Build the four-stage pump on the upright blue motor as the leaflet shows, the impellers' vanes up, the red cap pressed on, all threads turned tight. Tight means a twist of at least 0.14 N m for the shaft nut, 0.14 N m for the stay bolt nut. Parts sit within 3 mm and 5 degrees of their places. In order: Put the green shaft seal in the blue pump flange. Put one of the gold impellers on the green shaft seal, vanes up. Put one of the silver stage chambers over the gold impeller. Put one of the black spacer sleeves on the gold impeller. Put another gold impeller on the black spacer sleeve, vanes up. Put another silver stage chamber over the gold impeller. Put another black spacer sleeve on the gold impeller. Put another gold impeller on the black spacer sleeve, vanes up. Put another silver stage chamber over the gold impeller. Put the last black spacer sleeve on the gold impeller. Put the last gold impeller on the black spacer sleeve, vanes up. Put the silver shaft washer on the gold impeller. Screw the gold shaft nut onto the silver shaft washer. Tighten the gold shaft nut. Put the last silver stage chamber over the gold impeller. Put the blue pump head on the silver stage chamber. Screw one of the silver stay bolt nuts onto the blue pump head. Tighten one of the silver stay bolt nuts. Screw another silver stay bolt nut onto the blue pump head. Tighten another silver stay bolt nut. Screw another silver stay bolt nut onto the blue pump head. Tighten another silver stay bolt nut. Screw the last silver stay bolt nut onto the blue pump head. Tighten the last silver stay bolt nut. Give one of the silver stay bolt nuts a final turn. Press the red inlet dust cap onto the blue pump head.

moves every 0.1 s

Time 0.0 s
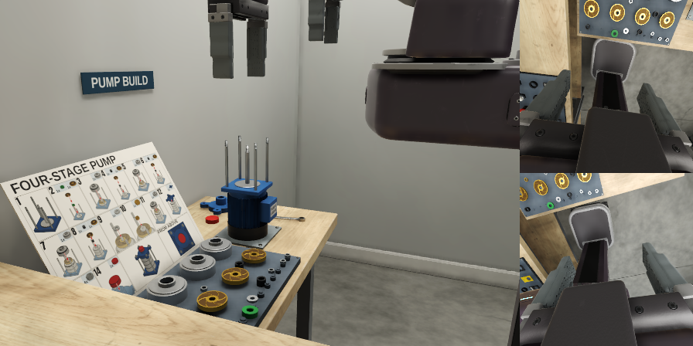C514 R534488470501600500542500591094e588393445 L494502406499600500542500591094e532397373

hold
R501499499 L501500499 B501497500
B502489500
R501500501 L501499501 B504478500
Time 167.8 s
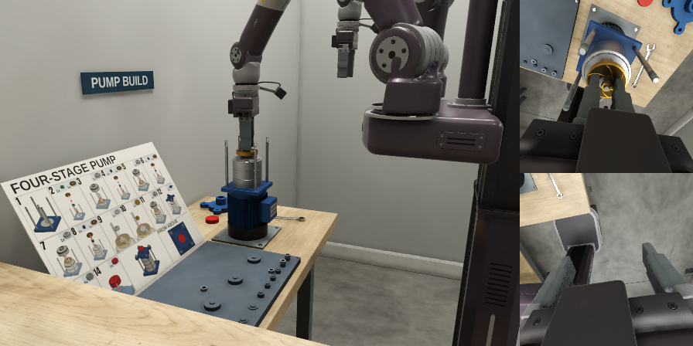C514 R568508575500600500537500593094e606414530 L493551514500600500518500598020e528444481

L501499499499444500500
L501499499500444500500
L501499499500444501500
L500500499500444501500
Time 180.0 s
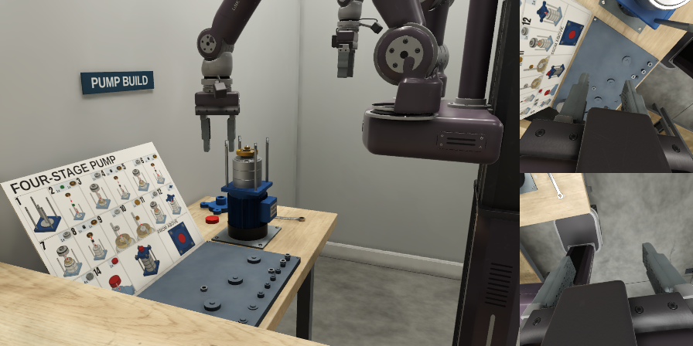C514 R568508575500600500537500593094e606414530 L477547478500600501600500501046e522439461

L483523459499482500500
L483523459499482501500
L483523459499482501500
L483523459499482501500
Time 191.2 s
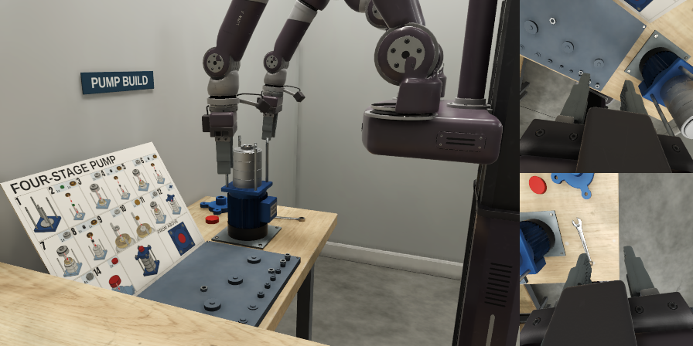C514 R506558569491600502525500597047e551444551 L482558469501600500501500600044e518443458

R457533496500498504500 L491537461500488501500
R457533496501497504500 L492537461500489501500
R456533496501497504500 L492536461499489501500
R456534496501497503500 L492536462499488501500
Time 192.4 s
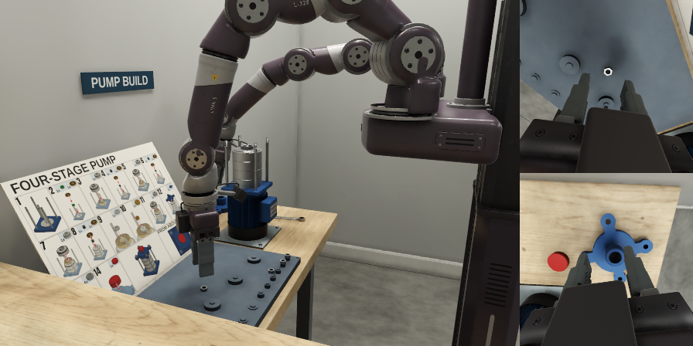C514 R466596564483598503516500599047e531498549 L473597434500600500462500592044e499475436

hold
hold
hold
hold
R502498501 L501498501
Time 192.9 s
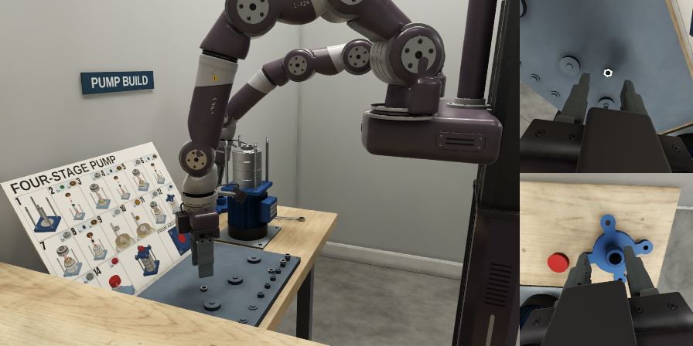C514 R466596565482598503516500599047e531498549 L473597434500600500462500592044e499475436

L501498502
hold
hold
hold
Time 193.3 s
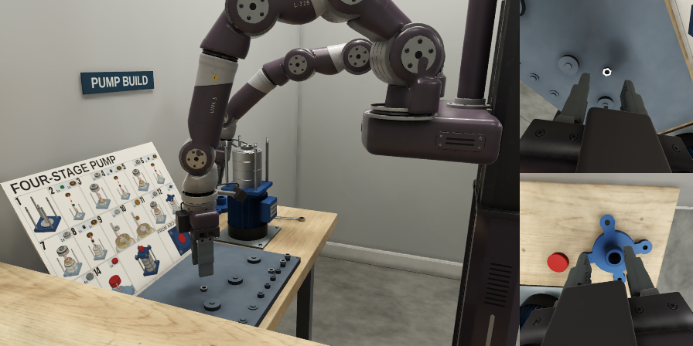C514 R466596565482598503516500599047e531498549 L473597434500600500462500592044e499475437

R505507502
R509516505
R509523505
R507525504
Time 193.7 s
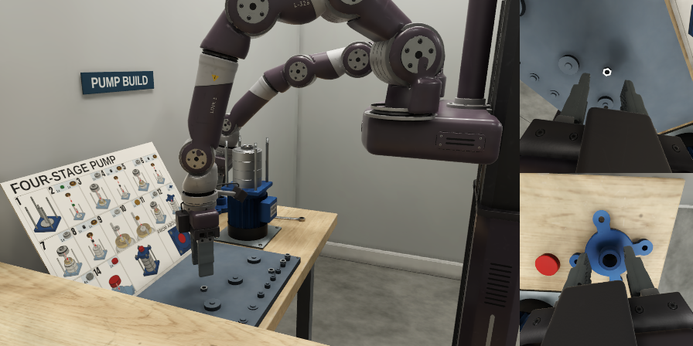C514 R469604566482598503516500599047e532502550 L473597434500600500462500592044e499475437

R505522502
R503515501
R501507500
R501502500
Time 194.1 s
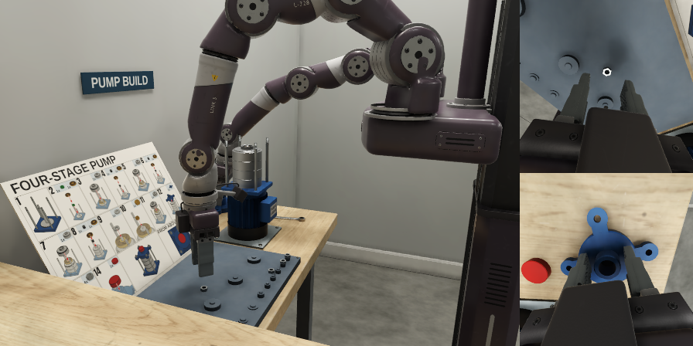C514 R469610567482598503516500599047e533510550 L473597434500600500462500592044e499475437

hold
hold
R502498500500500500476
hold
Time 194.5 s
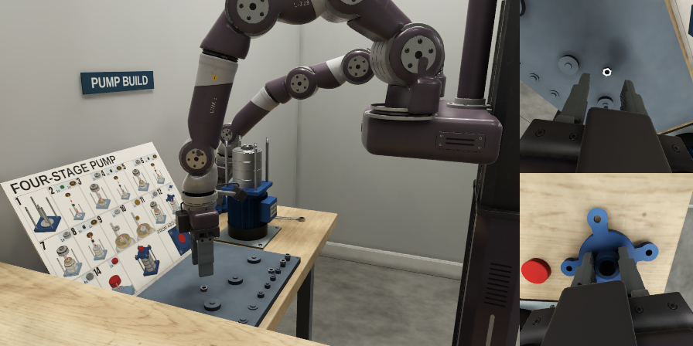C514 R469610567482598503516500599033e533510550 L473597434500600500462500592044e499475437

R501499500
hold
hold
hold
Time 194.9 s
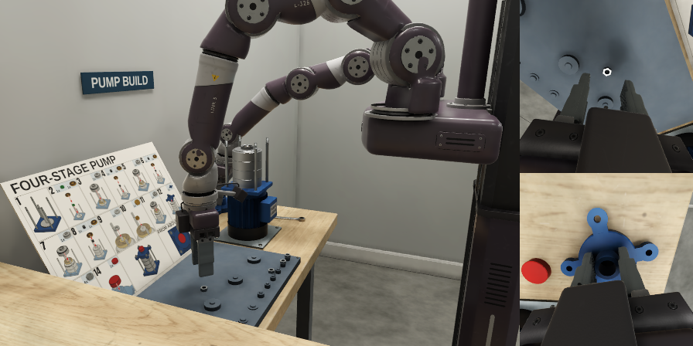C514 R469610567482598503516500599034e533511550 L473597434500600500462500592044e499475437

R502490500
R502479500
R502462499
R505449496500499500500
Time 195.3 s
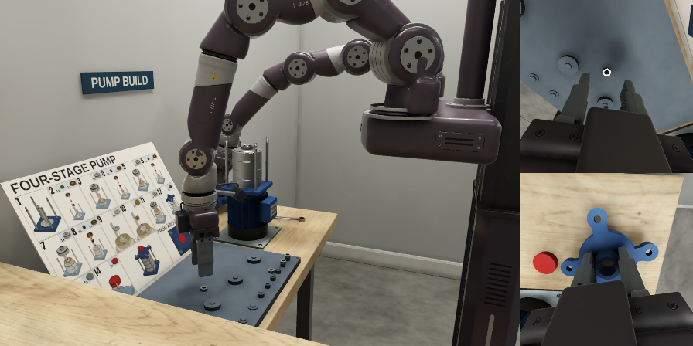C514 R470600566482598503516500599034e532500550 L473597434500600500462500592044e499475437

R508443492500496500500
R511443488499492500500 L502499500
R514444485499490499500
R515445483500489499500
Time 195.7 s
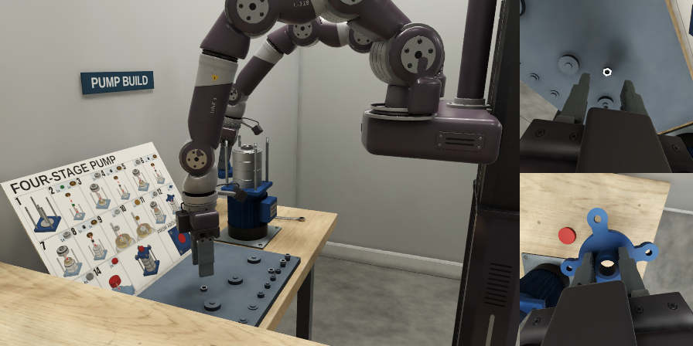C514 R474576561482598501504500600034e534474548 L473597434500600500462500592044e499475437

R516446482500489500500
R516446482500489500500
R516446483500490500500
R515446483500490500500
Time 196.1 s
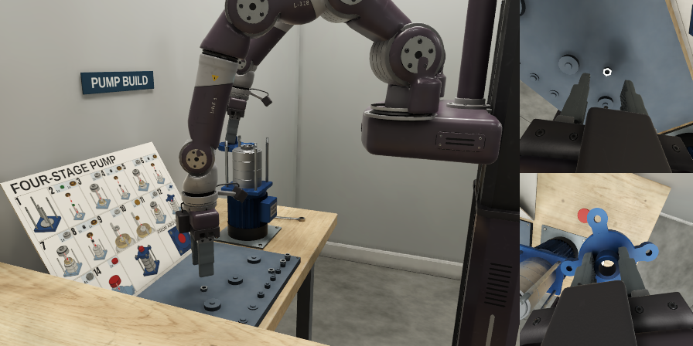C514 R480554554481598498489500599034e542453544 L473597434500600500462500592044e499475437

R516446482500489499500
R517448481500489499500
R523460473499489500500
R529474466499489500500
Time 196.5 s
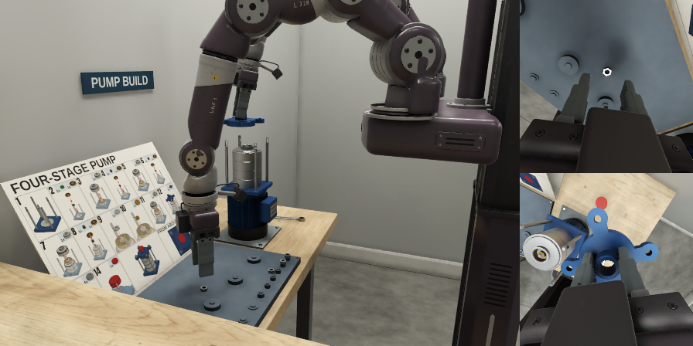C514 R486537546482598496475500597034e553438538 L473597434500600500462500592044e499475437

R531488464500491500500
R528498468500493499500
R518506479
R508509492
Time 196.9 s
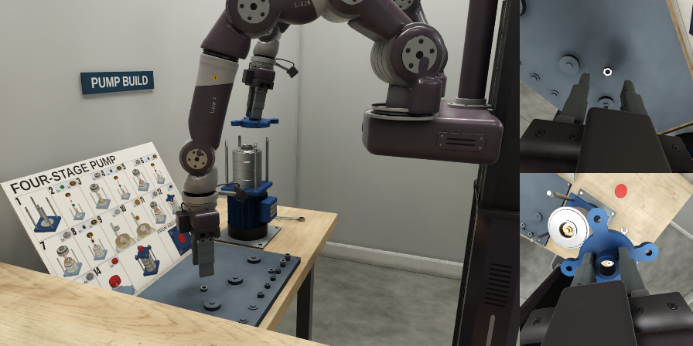C514 R497536533483598494465500594034e560432532 L473597434500600500462500592044e499475437

R503506499
R502501500
hold
hold
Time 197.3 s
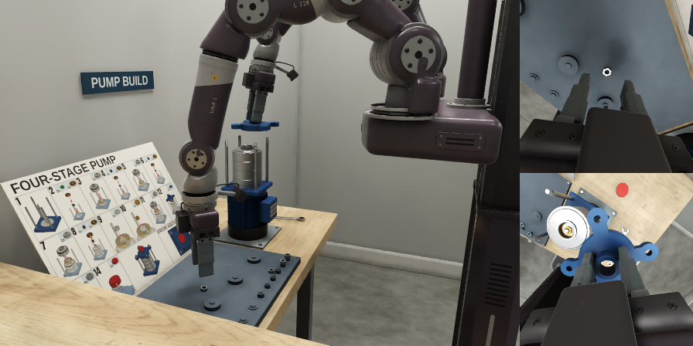C514 R497538532484598494465500594034e559433532 L473597434500600500462500592044e499475437

hold
hold
R500499495500499501500
R498499488
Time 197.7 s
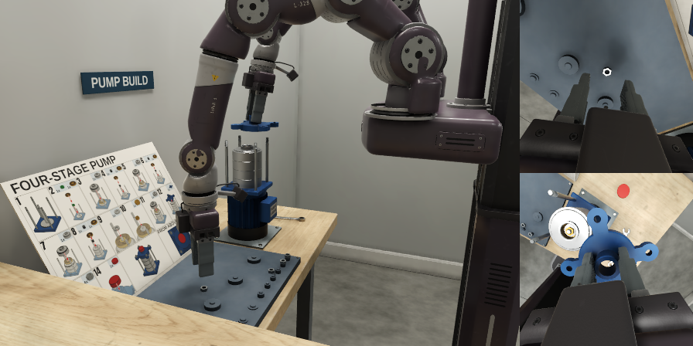C514 R497538531483598494464500593034e559433531 L473597434500600500462500592044e499475437

R495499478
R493499470
R493499468
R493499471499499500500
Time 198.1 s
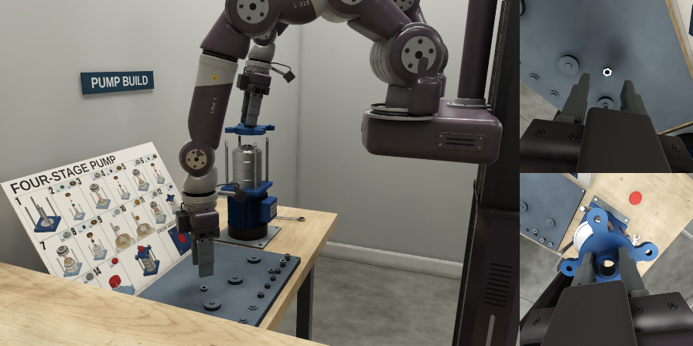C514 R494538520483598494465500593034e557434526 L473597434500600500462500592044e499475437

R496499479
R498498488
R500497495
hold
